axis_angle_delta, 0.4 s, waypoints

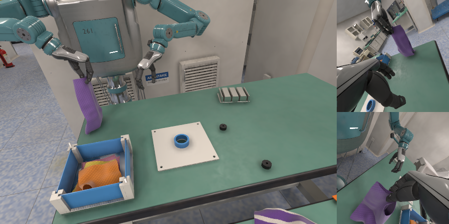R 385 -49 216, 0 0 -100, 2 100 0, 0, tips 16 42 126, 22 54 127, 5 51 127. L 345 186 142, 5 -6 -100, -65 75 -8, 62, tips 15 -8 124, 21 -85 125, 4 -86 125. Base. Camera 1102 175 503, -81 10 -57, 18 98 -8

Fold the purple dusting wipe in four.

right position: 0.0 3.4 -2.3; rotation: 0.09 -0.99 -0.13 0.5; thumb: 0.1 2.5 -0.9; index: -0.2 -1.6 -0.7; middle: 0.0 -1.0 -0.5
left position: 0.0 0.0 0.0; gripper: 6.3; thumb: 0.0 0.0 0.0; index: 0.0 0.0 0.0; middle: 0.0 -0.1 0.0
base: 0.0 0.1 0.0
